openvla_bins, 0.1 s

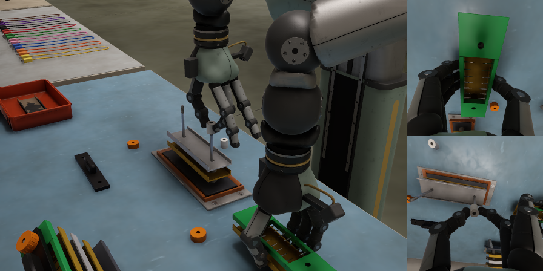R 15 -24 827, 1 90 44, 70 30 -65, 12, tips 0 -17 144, 23 87 141, 0 12 146, -23 78 145. L 114 170 666, 1 90 44, -87 23 -44, 46, tips 0 34 145, 23 -30 146, 0 -30 146, -23 -30 147. Base. Camera 488, -1 -90 -45

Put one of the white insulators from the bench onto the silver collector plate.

128 136 132 128 128 128 0 128 128 128 128 128 128 128 128 128 128 128 128 128 128 128 128 128 128 63 128 128 128 128 128 128 128 128 128 128 128 128 128 128 128
